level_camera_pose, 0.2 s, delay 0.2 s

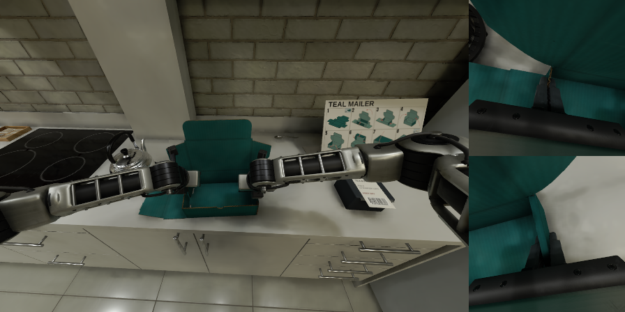R 67 467 350, -1 89 45, 100 0 2, 11. L -164 448 372, -1 80 60, 100 0 2, 2. Base. Head 0 41. Camera 1324, 0 66 75, 100 0 0
R517617338499589545600500502011 L459612343499580560600500502002 B500500500 E500500

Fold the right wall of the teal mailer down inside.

R517617338500589545600500501008 L459612343499580560600500501000
